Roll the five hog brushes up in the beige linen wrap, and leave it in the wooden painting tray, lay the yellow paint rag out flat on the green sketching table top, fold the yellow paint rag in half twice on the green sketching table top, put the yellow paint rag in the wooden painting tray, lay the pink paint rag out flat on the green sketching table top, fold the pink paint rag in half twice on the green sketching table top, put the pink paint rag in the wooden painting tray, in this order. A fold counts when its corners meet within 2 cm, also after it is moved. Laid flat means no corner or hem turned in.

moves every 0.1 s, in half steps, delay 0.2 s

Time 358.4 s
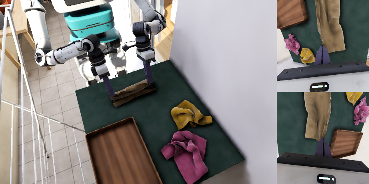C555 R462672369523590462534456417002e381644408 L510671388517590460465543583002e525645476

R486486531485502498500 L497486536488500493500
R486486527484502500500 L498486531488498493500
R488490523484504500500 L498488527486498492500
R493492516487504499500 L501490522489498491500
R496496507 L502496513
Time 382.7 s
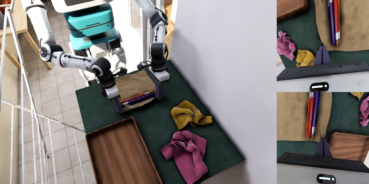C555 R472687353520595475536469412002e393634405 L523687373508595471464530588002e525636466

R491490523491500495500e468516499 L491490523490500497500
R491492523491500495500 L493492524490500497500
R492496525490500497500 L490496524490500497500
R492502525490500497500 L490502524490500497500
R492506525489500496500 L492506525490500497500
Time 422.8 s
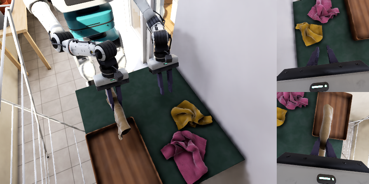C555 R472662343504595468408491462022e412621409 L530671370515591461407499462033e521640466

hold
hold
hold
hold
hold
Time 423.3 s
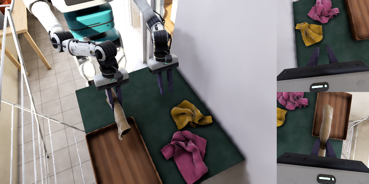C555 R472662343504595468408491462022e412621409 L530671370515591461407499462033e521640466

hold
hold
hold
hold
hold
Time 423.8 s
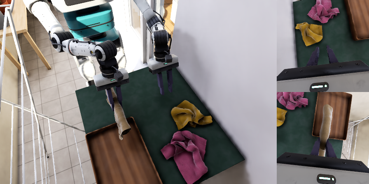C555 R472662343504595468408491462021e412621409 L530671370515591461407499462033e521640466

hold
hold
hold
hold
Le486508496
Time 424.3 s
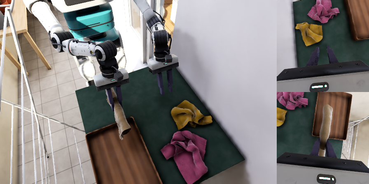C555 R472662343504595468408491462021e412621409 L530671370515591461407499462033e521640466

Le470518492
Le462520489
Le470514492
R500498500
hold
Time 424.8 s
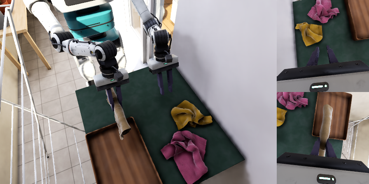C555 R472662343504595468408491462021e412621409 L530671370515591461407499462033e515643464

hold
hold
B506500500
B520500500
B535500500
B547500500
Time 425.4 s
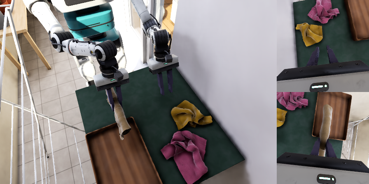C555 R472661342504594467408491462021e412621408 L530671369515591460407499462033e514644463

B554500500
B555500500
B551500500
B541500500
B527500500
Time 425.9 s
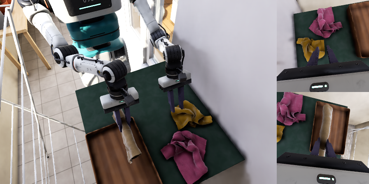C555 R482662317504595468408491462021e421620385 L541672344515591461407499462033e524644440

B511500500
hold
hold
hold
hold
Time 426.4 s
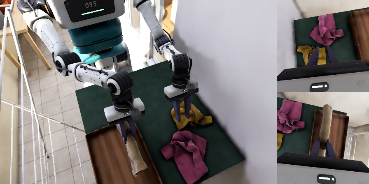C555 R486662308504595468408491462021e426620373 L545671335515591461407499462033e528644428

hold
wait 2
R500500500
R502502501
R511508502500500496500
R520512505502500492500
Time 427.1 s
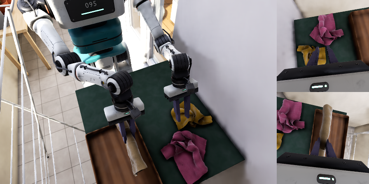C555 R486662308504595468408491462021e426621373 L545671335515591461407499462033e528644428

R525516505502500492500
R527518505502500492500
R521520503502500492500
R513520501501500494500
R501522498500500496500
